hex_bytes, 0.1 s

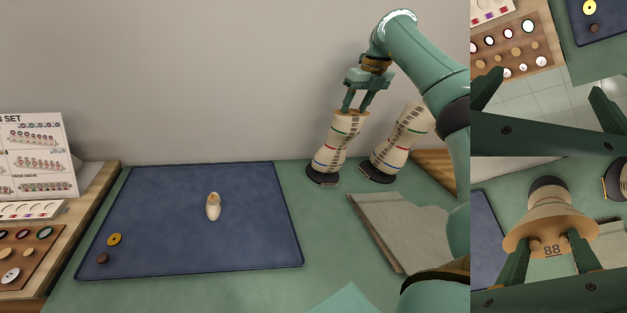R 389 267 535, -1 100 0, 100 0 4, 49. L -533 264 178, 0 100 0, 88 0 -48, 110. Base. Camera 580, 0 66 75, 100 0 0

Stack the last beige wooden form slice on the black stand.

8028018068087FE800622800800800800800800000800800800
